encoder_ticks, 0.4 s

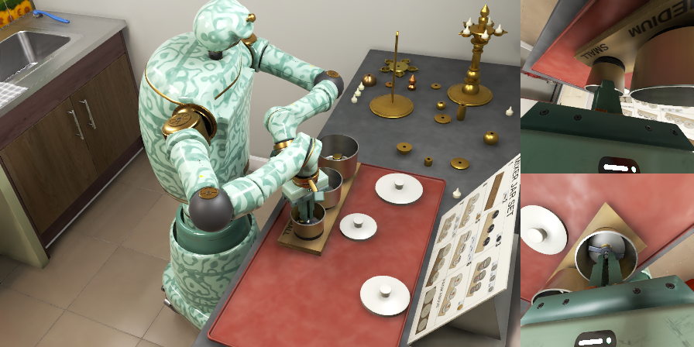R joints 112 64 -101 130 124 -104 -38, 405 -263 78, 0 -1 -100, -70 -72 1, 6. L joints 87 -7 -86 109 66 -87 82, 380 -221 98, 35 -60 -72, 86 51 -1, 0. Torso joints 230. Base. Camera 627 -1250 1061, -25 73 -63, 96 25 -9
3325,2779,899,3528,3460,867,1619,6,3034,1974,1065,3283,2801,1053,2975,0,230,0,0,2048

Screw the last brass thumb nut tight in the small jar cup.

3335,2778,876,3526,3447,885,1802,0,3033,1972,1064,3277,2800,1056,2972,0,230,0,0,2048
